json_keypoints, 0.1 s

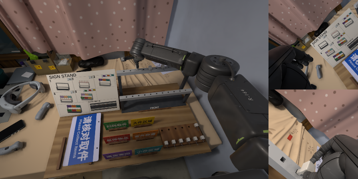R 689 -107 362, 4 -11 -99, 100 -3 5, 6, tips 13 28 104, 14 56 105, 6 38 53, -9 35 47, -18 35 43. L 266 386 582, 0 0 -100, -100 0 0, 81, tips 13 10 103, 18 -89 104, 3 -90 105, -11 -90 102, -24 -88 86. Base. Head -8 50. Camera 129 -10 821, 64 -9 -77, -14 -99 0
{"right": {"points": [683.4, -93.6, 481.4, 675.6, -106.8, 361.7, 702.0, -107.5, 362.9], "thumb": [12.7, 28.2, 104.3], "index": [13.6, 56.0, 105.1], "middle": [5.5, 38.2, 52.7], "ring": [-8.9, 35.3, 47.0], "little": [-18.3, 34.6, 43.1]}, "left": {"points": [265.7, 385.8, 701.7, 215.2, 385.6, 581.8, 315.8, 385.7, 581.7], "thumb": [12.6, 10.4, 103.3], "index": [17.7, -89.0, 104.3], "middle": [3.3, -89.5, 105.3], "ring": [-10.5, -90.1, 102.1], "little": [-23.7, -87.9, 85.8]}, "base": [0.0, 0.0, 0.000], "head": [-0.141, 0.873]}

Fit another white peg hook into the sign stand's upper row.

{"right": {"points": [683.9, -93.4, 478.1, 679.4, -106.7, 358.5, 699.3, -107.3, 359.5], "thumb": [14.7, 38.2, 101.3], "index": [14.0, 46.6, 102.0], "ring": [-8.9, 36.3, 47.0], "little": [-18.0, 34.6, 43.3]}, "left": {"points": [266.0, 386.0, 701.6, 215.4, 385.7, 581.7, 316.0, 385.8, 581.5]}}
